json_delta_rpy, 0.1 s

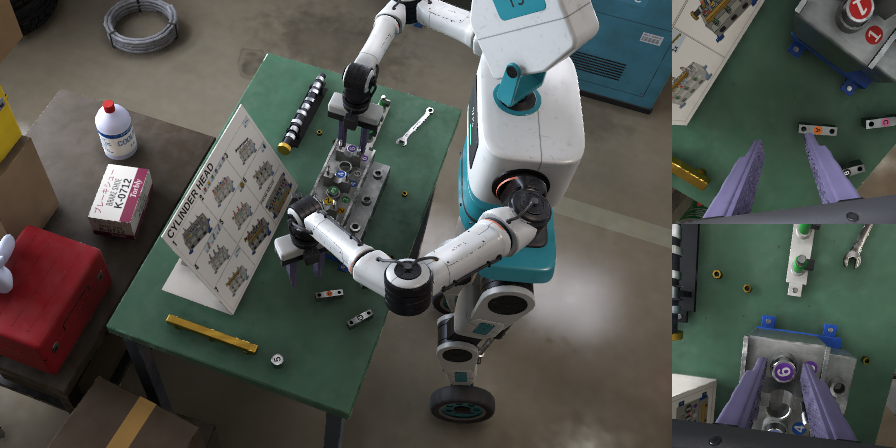R 403 -145 928, 0 -1 -100, -96 27 0, 42. L 485 246 921, 0 -1 -100, -88 -47 0, 50. Base. Camera 401 1168 2517, 1 -56 -83, -100 -8 4

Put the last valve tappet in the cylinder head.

{"right": {"position": {"x": 0.6, "y": -0.3, "z": 6.2}}, "left": {"position": {"x": 1.9, "y": 6.4, "z": -1.5}, "rotation": {"roll": 0.1, "pitch": -0.2, "yaw": 0.2}}}
